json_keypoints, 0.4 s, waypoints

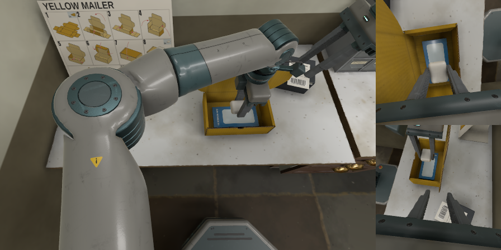R 749 -142 197, -6 47 -88, 100 2 -5, 47. L 668 42 99, -1 1 -100, -100 -3 1, 45. Base. Camera 383 211 636, 38 1 -92, -1 -100 -1
{"right": {"points": [755.4, -198.2, 302.6, 715.0, -142.7, 198.6, 782.1, -141.1, 195.2]}, "left": {"points": [669.0, 41.7, 219.0, 635.4, 41.4, 99.3, 700.3, 43.2, 98.7]}, "base": [0.0, 0.0, 0.000]}

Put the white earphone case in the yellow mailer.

{"right": {"points": [755.4, -198.6, 302.6, 715.0, -143.2, 198.6, 782.1, -141.6, 195.1]}, "left": {"points": [669.2, -1.4, 217.8, 641.4, -2.3, 97.9, 696.3, -0.8, 97.7]}, "base": [0.1, 0.0, 0.000]}
